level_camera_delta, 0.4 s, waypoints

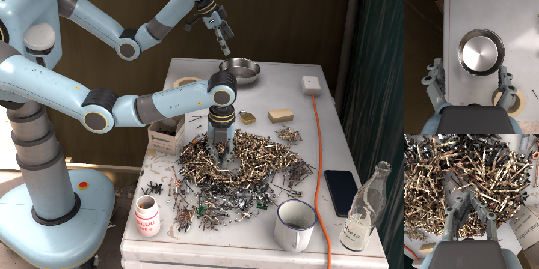R 63 731 801, 2 100 1, -100 2 8, 6. L 106 634 1296, 51 86 -3, -7 0 -100, 104. Camera 743, 1 63 78, 100 -2 0

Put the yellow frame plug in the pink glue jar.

R506504499500516501514 L500500500
